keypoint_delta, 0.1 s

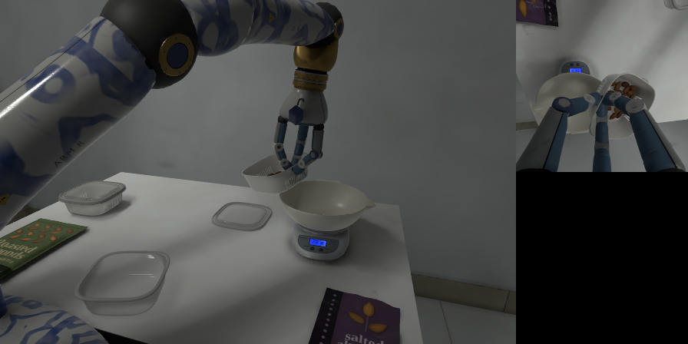R 69 205 618, -14 99 4, -68 -12 73, 0, tips 0 -10 145, 5 3 146, -5 3 145. Camera 385, 0 33 94, 100 0 0

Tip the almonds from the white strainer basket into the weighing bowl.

R519486487540501493528505498t500513492i481490486m518490486
